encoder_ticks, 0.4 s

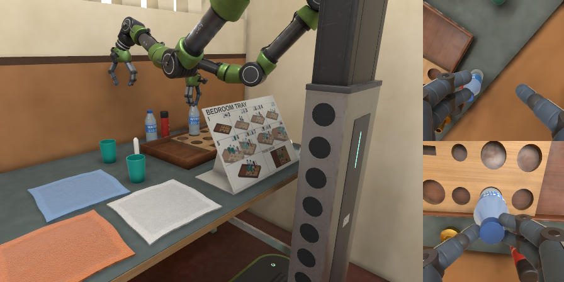R joints -21 36 72 -40 -108 -96, 648 -70 196, -1 3 -100, -24 97 3, 20, tips 0 -22 145, 12 14 146, -12 14 146. L joints -1 46 73 -22 -85 -150, 759 245 316, 0 0 -100, 83 56 0, 51, tips 0 35 145, 12 -33 146, -12 -33 146. Torso joints 697. Base. Camera -427 836 448, 69 -66 -31, -69 -72 0
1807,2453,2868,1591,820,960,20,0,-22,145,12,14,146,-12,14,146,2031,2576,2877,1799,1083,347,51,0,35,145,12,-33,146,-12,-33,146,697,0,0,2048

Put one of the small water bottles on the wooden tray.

1806,2450,2856,1594,832,971,5,0,-9,140,12,2,141,-12,2,141,2031,2575,2878,1799,1082,346,52,0,35,145,12,-34,146,-12,-34,146,697,0,0,2048
